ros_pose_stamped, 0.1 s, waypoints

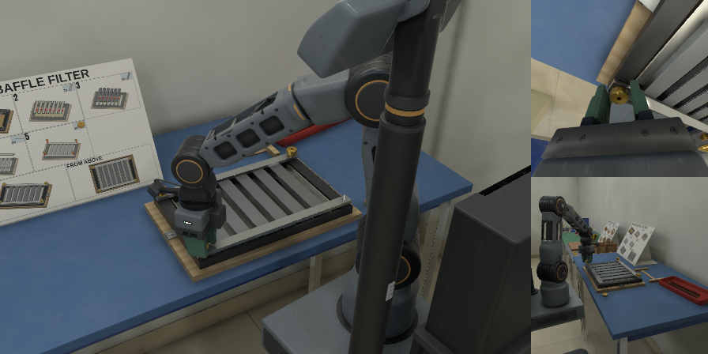R 309 243 50, -1 -1 -100, 58 -81 0, 33. Base. Camera -436 638 766, 67 -49 -56, -59 -81 1
pose: {position: {x: 0.3094, y: 0.2428, z: 0.0499}, orientation: {x: 0.952, y: 0.306, z: -0.004, w: 0.003}}
gripper: {position: 0.0332}
base: {forward: 0.0000, left: 0.0000, turn_left: 0.000}

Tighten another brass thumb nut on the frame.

pose: {position: {x: 0.3098, y: 0.2432, z: 0.0503}, orientation: {x: 0.722, y: 0.692, z: -0.002, w: 0.000}}
base: {forward: 0.0002, left: 0.0000, turn_left: 0.000}
